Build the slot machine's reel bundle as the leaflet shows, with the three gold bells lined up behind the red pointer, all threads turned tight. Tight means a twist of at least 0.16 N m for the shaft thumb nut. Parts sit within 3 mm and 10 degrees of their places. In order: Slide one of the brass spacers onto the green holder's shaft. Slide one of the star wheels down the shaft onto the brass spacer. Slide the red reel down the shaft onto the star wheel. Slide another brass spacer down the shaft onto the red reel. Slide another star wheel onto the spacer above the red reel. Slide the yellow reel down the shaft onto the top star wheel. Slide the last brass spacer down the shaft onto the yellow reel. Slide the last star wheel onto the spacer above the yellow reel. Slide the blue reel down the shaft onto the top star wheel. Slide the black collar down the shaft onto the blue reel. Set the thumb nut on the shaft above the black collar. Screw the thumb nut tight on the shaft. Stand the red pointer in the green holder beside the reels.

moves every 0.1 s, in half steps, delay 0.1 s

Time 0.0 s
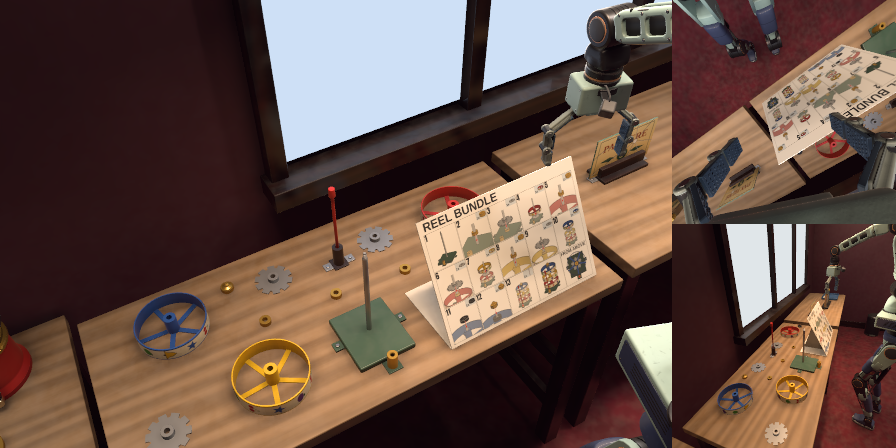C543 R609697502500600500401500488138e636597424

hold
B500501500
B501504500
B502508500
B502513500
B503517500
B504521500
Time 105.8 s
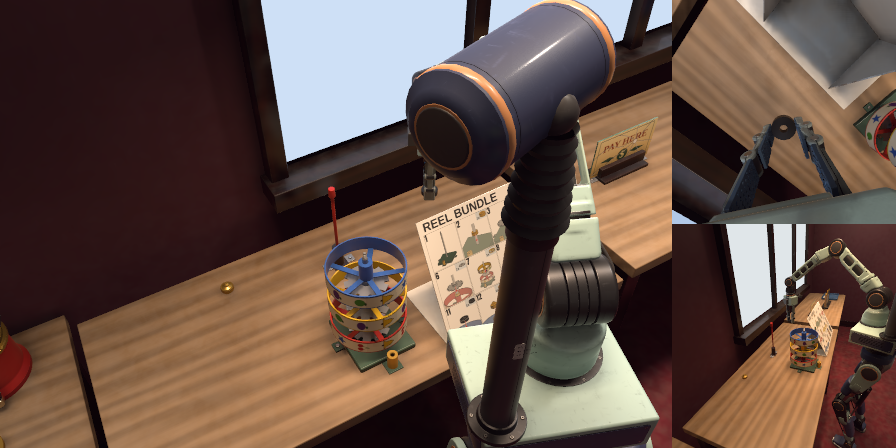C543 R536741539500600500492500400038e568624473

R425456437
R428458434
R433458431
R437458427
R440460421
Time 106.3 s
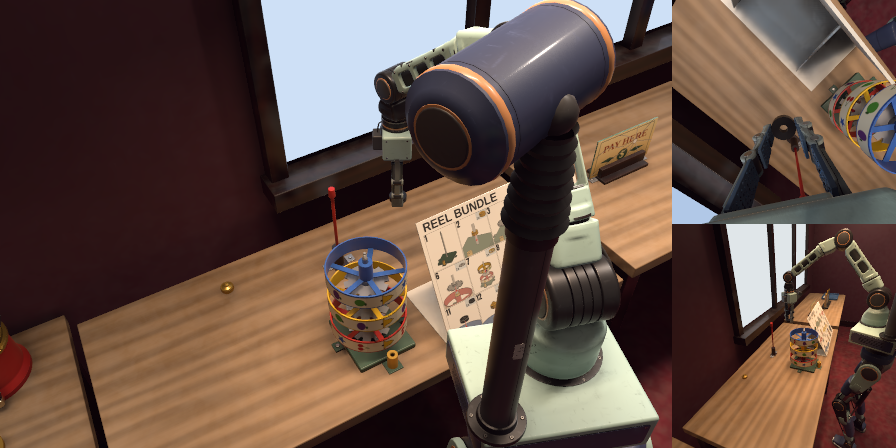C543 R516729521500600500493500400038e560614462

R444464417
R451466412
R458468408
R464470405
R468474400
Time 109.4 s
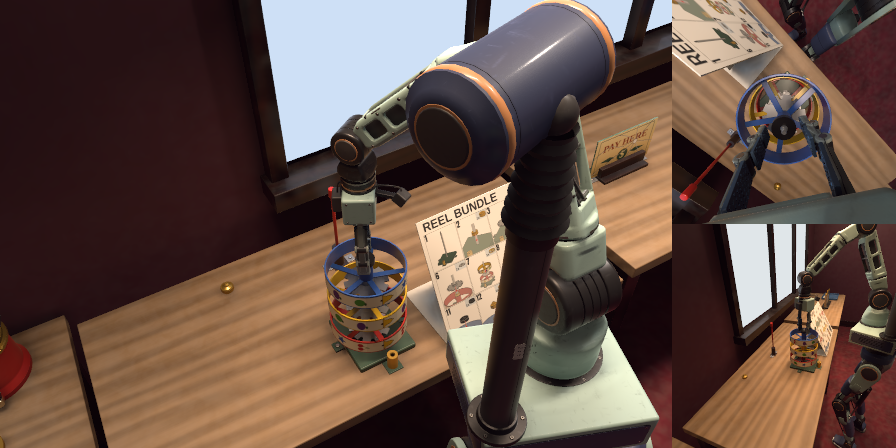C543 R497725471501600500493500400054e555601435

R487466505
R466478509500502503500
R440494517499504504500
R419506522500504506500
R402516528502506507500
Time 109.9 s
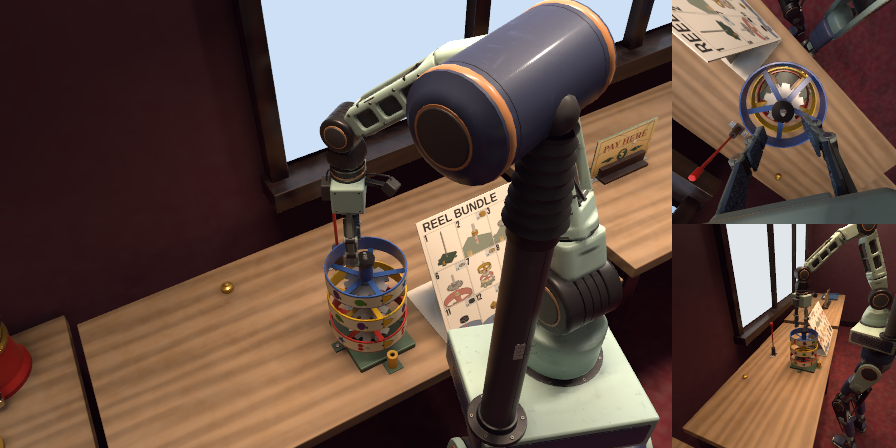C543 R490719473499600499491499400062e553601436

R400524529502506507500
R405532531502508510500
R408540534502508513500
R412546535502508513500
R413554539503510514500
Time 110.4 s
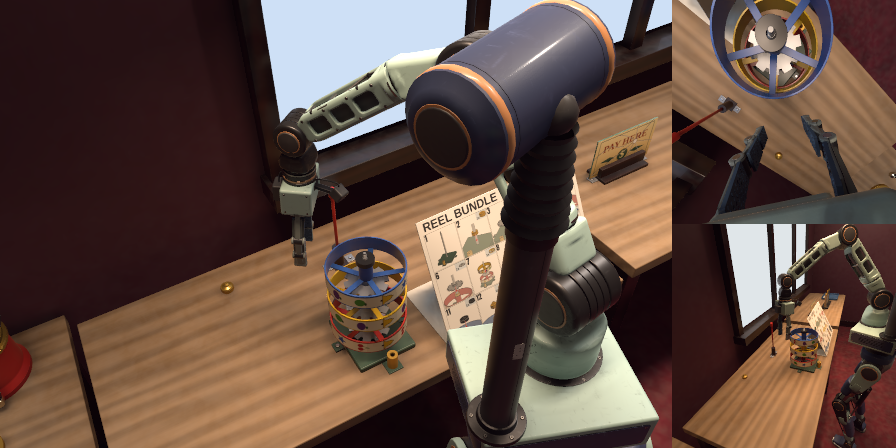C543 R464727481492600500485499401062e538613449

R420558540505510513500
R423562540505510513500
R425566542503510514500
R429566543503510514500
R429568543505510513500
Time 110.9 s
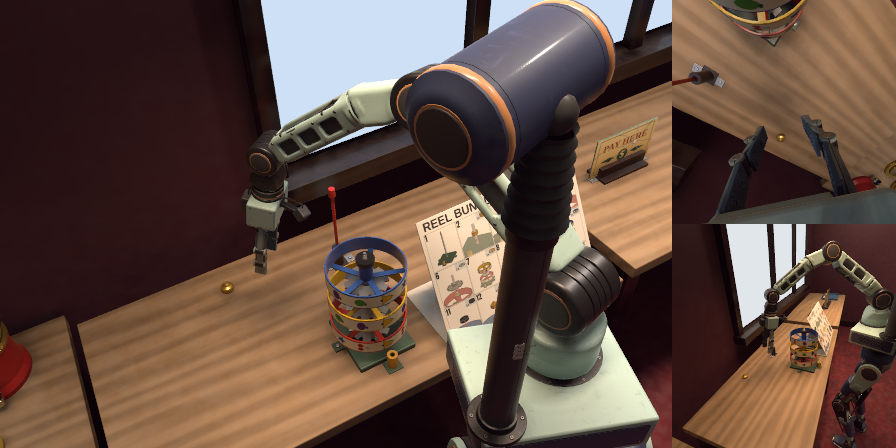C543 R442743492482598503476499403062e523630458

R429568543506508511500
R430570544504506510500
R430568544504506510500
R440562537503506508500
R458548527503504506500
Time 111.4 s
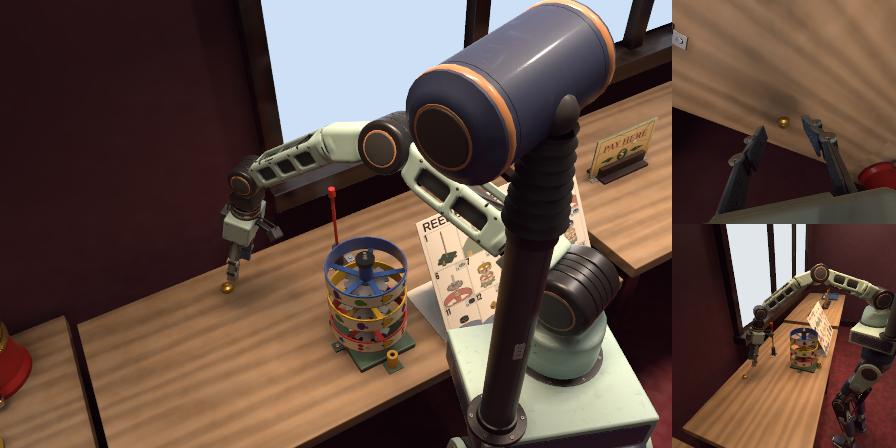C543 R422762504474596508469499405062e510655463

R474532519
R485516510503502503500
R494506503
hold
hold
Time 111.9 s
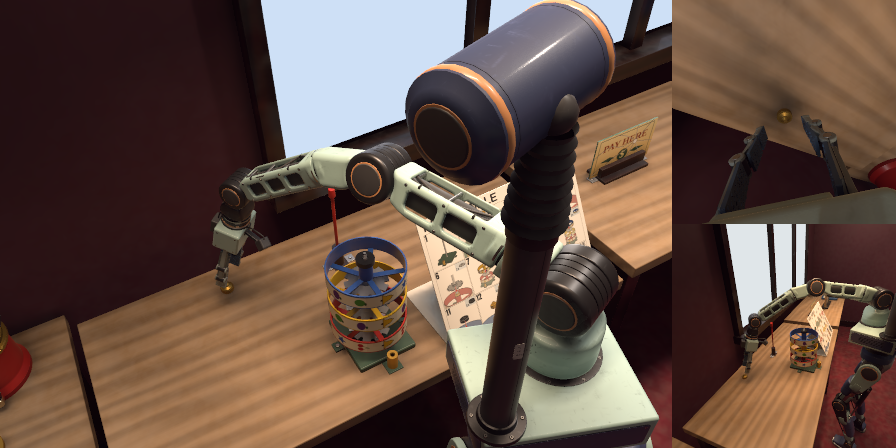C543 R415770508472596510467500406062e505668463

R499500501
hold
hold
R496510499
R494522500
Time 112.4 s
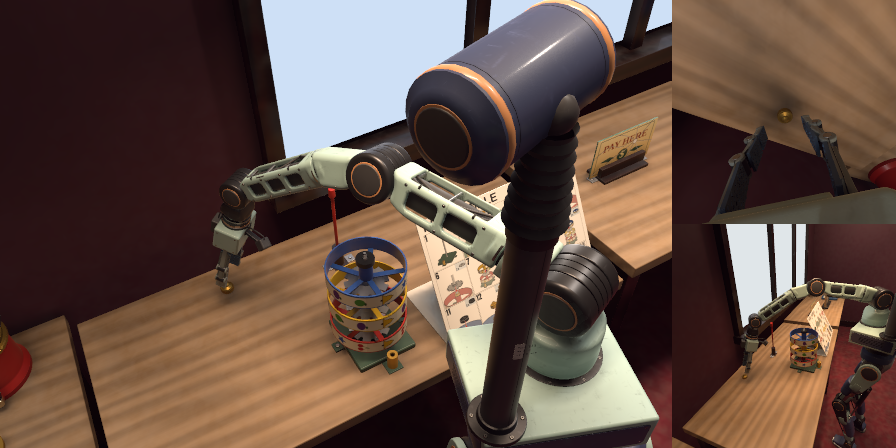C543 R415770508472596510467500406062e505668463

R490534502499500501500
R486540503
R486540503
R489534503500500500492
R492526503
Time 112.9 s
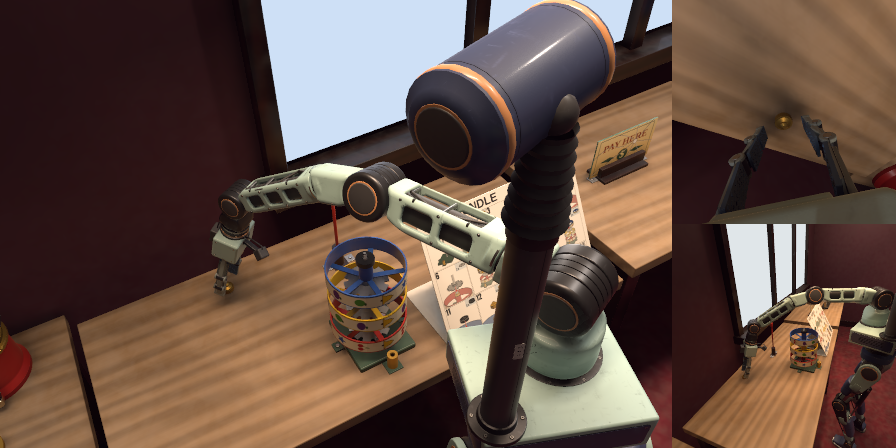C543 R412779509472596509467499406062e503679462

R493520502
R496510502
hold
hold
R500500500500500500460
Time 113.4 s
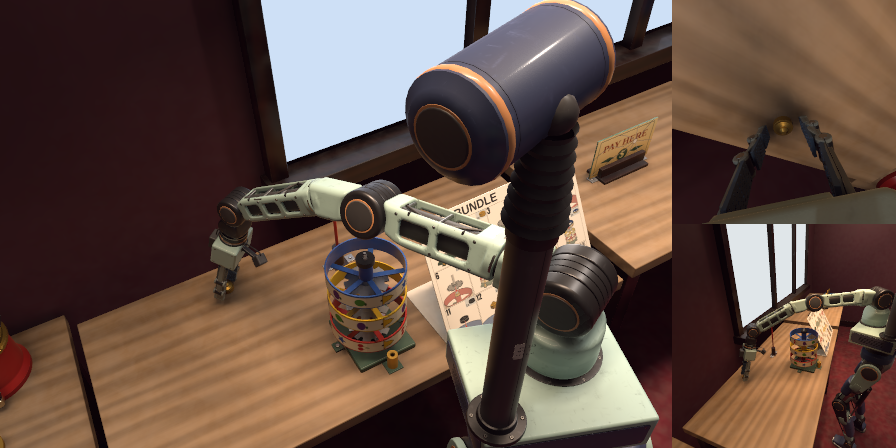C543 R411783509472596509467499406054e502686460

R500502500500500500460
R500500500500500500460
R500500500500500500460
R500500500500500500463
hold
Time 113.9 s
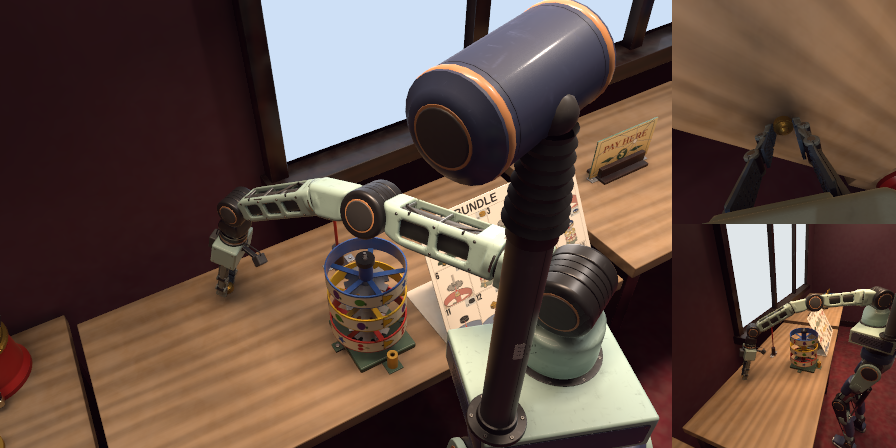C543 R411783509472595509467499406032e502686460

R500498500
R503480500
R506458500500498500500
R521436495500492500500
R539424490500486500500
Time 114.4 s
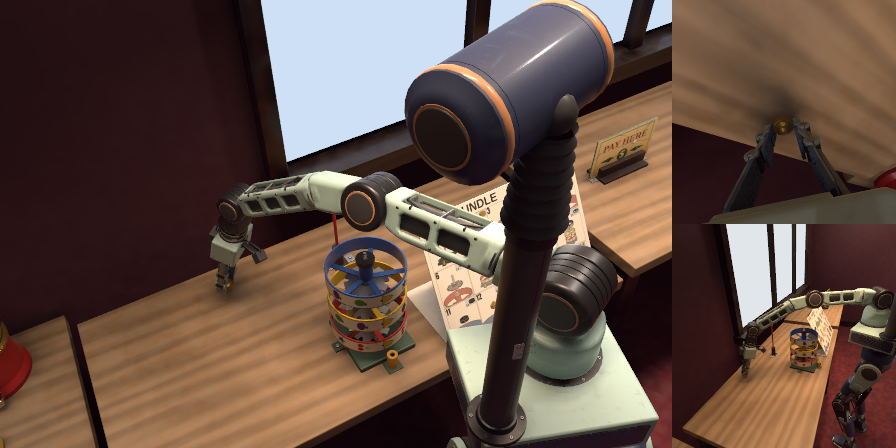C543 R412779509472595509467499406031e503680461

R553412487500484500500
R559412481499482499500
R560416480499478499500
R563418480499476499500
R566420477499474499500
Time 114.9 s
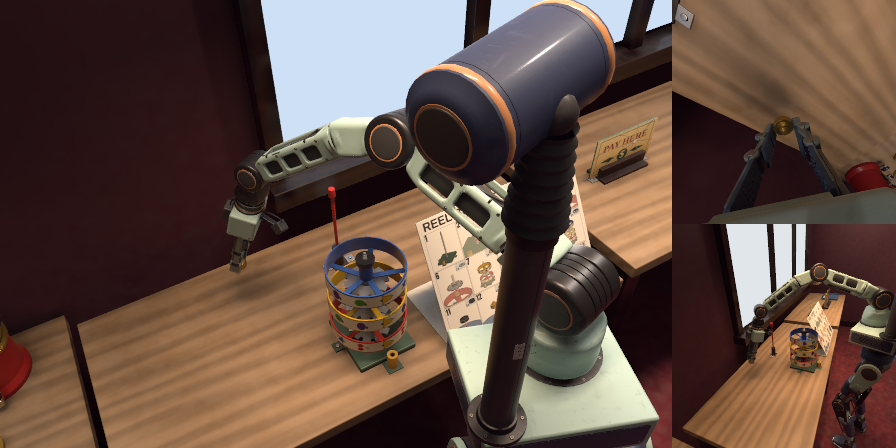C543 R425757505470595505482500402031e516649466

R569422474499472499500e574430509
R570426473499470499500
R573428470499468499500
R576434467497468497500
R577438465497468497500
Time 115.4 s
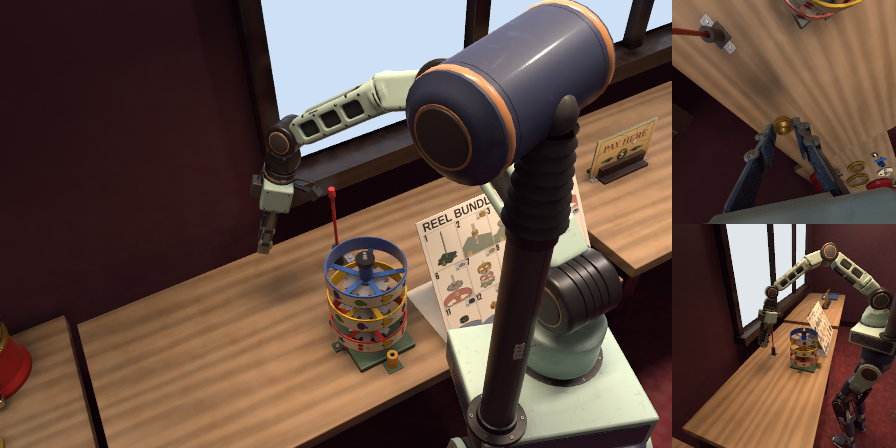C543 R445736498470595498509501400031e537629467

R580444463499468499500
R582446460499470499500
R585450457497472500500
R585458457497474500500
R588464457499474499500
